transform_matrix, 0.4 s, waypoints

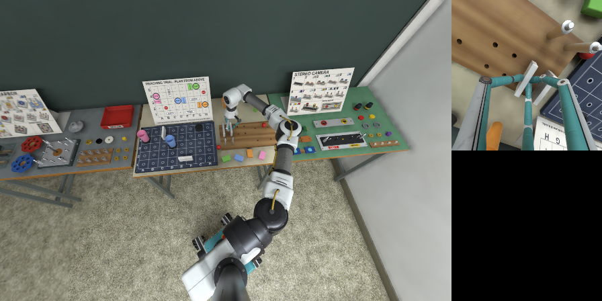R 600 -476 51, 0 0 -100, 50 87 0, 7, tips 0 -13 198, 4 7 197, -4 7 197. Base. Head -36 62. Camera 65 -49 1031, 38 -27 -89, -59 -81 0
matrix: -0.866 0.500 0.000 0.600 0.500 0.866 0.002 -0.476 0.001 0.002 -1.000 0.051; gripper: 0.007; thumb: 0.000 -0.013 0.198; index: 0.004 0.007 0.197; middle: -0.004 0.007 0.197
base: 0.000 0.000 0.000
head: -0.631 1.084

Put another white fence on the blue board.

matrix: -0.867 0.498 0.001 0.600 0.498 0.867 0.002 -0.476 0.000 0.002 -1.000 0.067; gripper: 0.013; thumb: 0.000 0.006 0.191; index: -0.013 -0.008 0.188; middle: 0.014 -0.009 0.187
base: 0.000 0.001 0.000
head: -0.628 1.084
